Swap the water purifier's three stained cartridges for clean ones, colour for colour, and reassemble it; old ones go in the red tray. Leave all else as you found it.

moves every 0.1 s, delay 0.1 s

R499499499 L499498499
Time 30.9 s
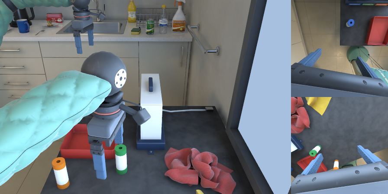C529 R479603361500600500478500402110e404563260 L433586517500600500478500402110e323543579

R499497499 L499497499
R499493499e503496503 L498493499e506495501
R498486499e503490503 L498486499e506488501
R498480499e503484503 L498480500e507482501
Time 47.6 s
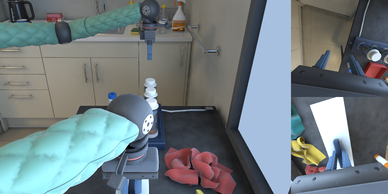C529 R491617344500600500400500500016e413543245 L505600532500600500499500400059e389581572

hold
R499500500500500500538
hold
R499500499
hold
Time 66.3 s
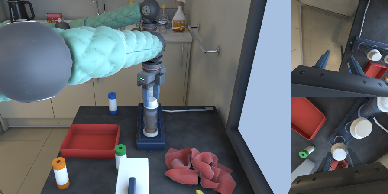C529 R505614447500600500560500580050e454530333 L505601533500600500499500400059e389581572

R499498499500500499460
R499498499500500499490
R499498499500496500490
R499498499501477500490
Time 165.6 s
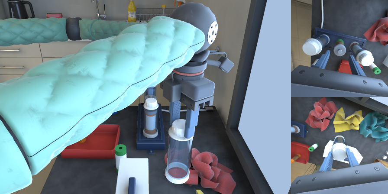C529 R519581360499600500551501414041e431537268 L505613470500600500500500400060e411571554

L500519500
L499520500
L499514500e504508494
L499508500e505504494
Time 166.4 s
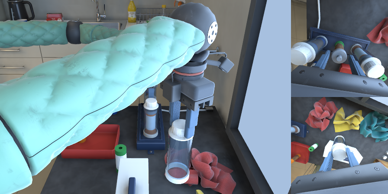C529 R519581360499600500551501414041e431537268 L505623469500600500500500400060e410575554

L499499501500500500460
L499499500500500500460
L499498500500500500490
L499498500500500500490
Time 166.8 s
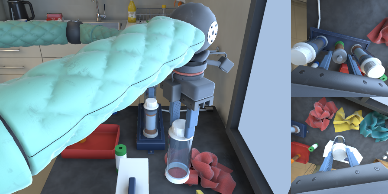C529 R519581360499600500551501414041e431537268 L505623469500600500500500400046e410575554

L499497500500500500490
L498493500
L496487501
L490483503
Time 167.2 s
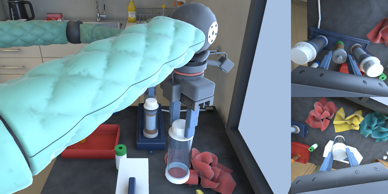C529 R519581360499600500551501414041e431537268 L505622469500600500500500400046e411574554

L483483506
L473490511
L465501513
L464515514e479507519
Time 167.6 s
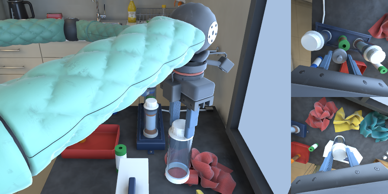C529 R519581360499600500552501414041e431537268 L496617473500600500500500400046e406573559

L468526512
L474537510
L479545508
L483549506
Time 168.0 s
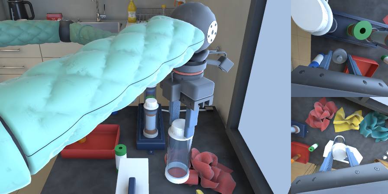C529 R519580360499600500551500414041e431537268 L484631478500600500500500400046e396577568

L486549505e492521501
L489543504e495517499
L491538502e498516497
L495526500
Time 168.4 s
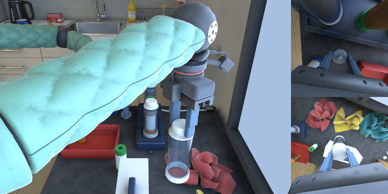C529 R519580360499600500551500414041e432537268 L478652480499600500500500400046e390585570

L498516500
L499507500
hold
hold
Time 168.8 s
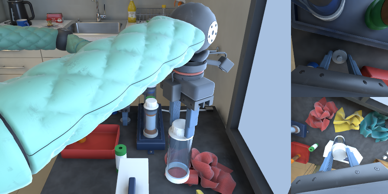C529 R519580360499600500551500414041e432537268 L477658480500600500500500400046e389588570

hold
hold
L500498499
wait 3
L499499499500500500510
hold
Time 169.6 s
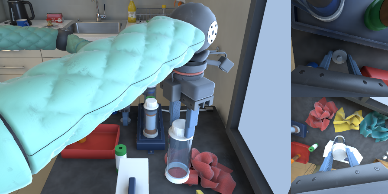C529 R519581360499600500551500414041e432537268 L478658480500600500500500400046e389588570

hold
hold
L499495500
L499490500
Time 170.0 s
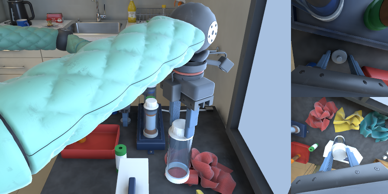C529 R519581360499600500551500414041e432537268 L478658480499600500500500400056e389588570

L500480500
L502470499
L505460497
L509453495e515483493
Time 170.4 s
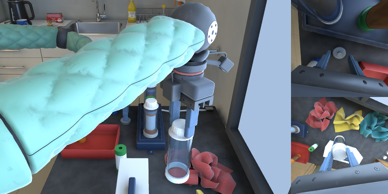C529 R519580360499600500551500414041e432537268 L479648480500600500500500400056e390586570

L512452494
L515450493
L517452493
L521453492
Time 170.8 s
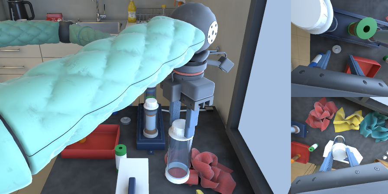C529 R519581360499600500551500414041e432537268 L485628477500600500499500400056e395578568

L523456490e526482480
L525459489
L525469490
L525482490
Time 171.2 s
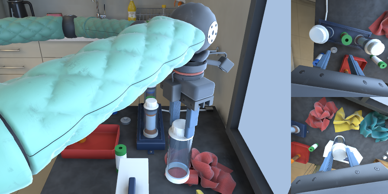C529 R519581360499600500551500414041e432537268 L495610473499600500500500400056e404570562

L522493491
L516501493
L510508496500500499500
L504517499
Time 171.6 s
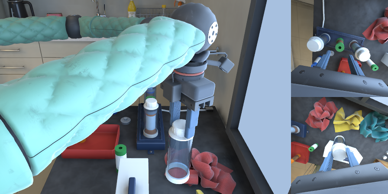C529 R519581360499600500552501414041e432537268 L505608469499600500500500400056e411568555

L500521500
L499517500
L499510500
hold
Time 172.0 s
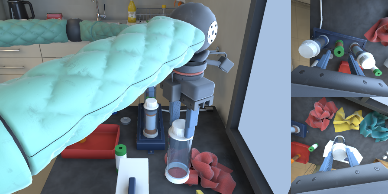C529 R519580360499600500551501414041e431537268 L505616469500600500500500400056e411572554

hold
hold
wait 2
L499498501
hold
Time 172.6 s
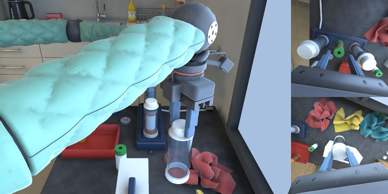C529 R519581360499600500551501414041e431537268 L505617469500600500500500400056e411573554

hold
hold
L498504500
L497511501e503504496
L498519501
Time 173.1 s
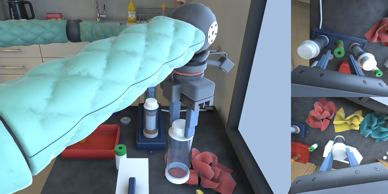C529 R519581360499600500551501414041e431537268 L505618469500600500500500400056e411573554

L499522500
L498521500
L499514501
L499506501
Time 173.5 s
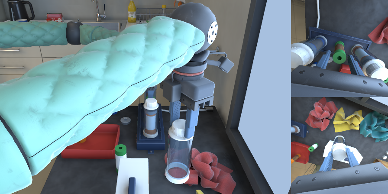C529 R519581360499600500551501414041e431537268 L505627469500600500500500400056e410576554

hold
hold
L499498500500500500477
hold
hold
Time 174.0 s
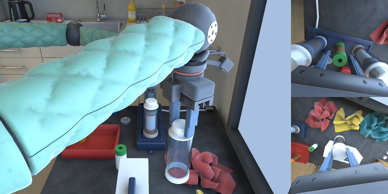C529 R519580360499600500551501414041e431537268 L505629470500600500500500400056e410577554

hold
hold
hold
L499495500500500500492
L499489500
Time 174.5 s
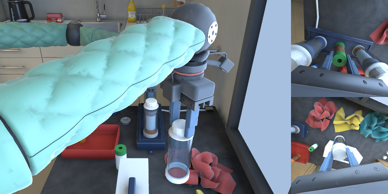C529 R519581360499600500551501414041e431537268 L505629470500600500500500400038e410577554

L496483499
L490479498
L480480496
L469488493
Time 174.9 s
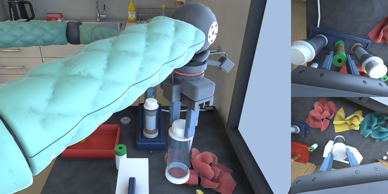C529 R519581360499600500551501414041e431537268 L503623469500600500500500400038e410575555

L462496490e492501508
L458499487
L456501483
L454503478
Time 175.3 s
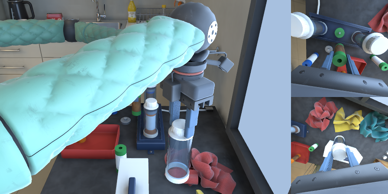C529 R519580360499600500551501414041e431537268 L488620465500600500500500400038e404574560

L454503474
L454503470e503506496
L456503467e507507492
L459503464e512507487
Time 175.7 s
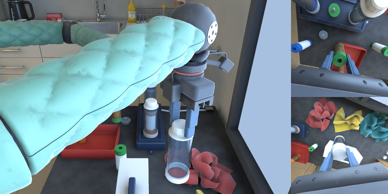C529 R519581360499600500551501414041e432537268 L468622455500600500500500400038e402577562

L462503463
L469502465
L475502471
L484501481
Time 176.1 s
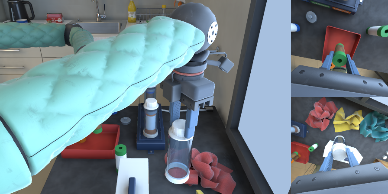C529 R519581360499600500551501414041e432537268 L452624439500600500500500400038e408579556

L491500490
L496499497
L498499500
hold
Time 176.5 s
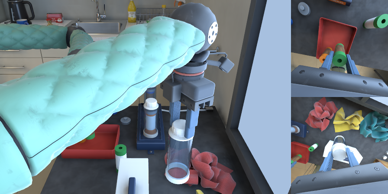C529 R519581360499600500552501414041e432537268 L448625433500600500500500400038e410581553

hold
L499502500
L499508500500500499500
L498515501
L498521501
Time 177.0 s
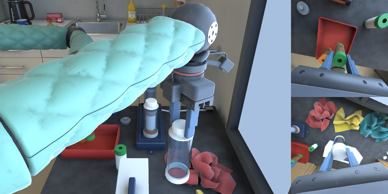C529 R519581359499600500551501414041e432537268 L448627433500600500500500400038e410582553

L499523501
L499522500
L499517500
L499511500
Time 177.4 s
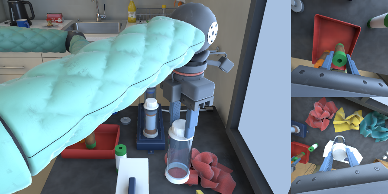C529 R519581360499600500551501414041e432537268 L447637433500600500500500400038e408587553

L499504501
hold
hold
L498501500500500500514
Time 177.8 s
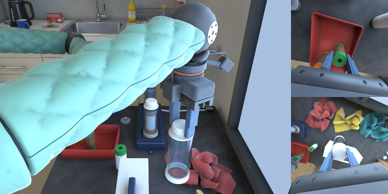C529 R519580359499600500551501414041e432537268 L448640433501600500500500400038e408589553

hold
hold
hold
L499494501
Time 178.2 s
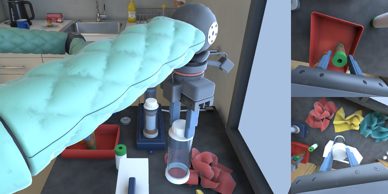C529 R519581360499600500551501414041e432537268 L447640433500600500500500400052e408589553

L499489501e503494498
L500481500e505489498
L501473499
L505473494
